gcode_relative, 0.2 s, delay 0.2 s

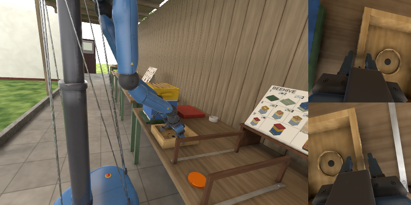R 464 -234 751, 46 -8 -89, -17 -99 0, 44. L 503 -27 752, 46 -8 -89, -17 -99 0, 36. Base. Camera -135 -834 1227, 50 82 -29, 86 -50 9

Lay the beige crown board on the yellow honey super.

T1 G91 G1 X0.0 Y-0.6 Z-0.4 A0.0 B0.0 C0.0 S0.0
T2 G91 G1 X-0.3 Y0.0 Z-0.1 A0.0 B0.0 C0.0 S0.0
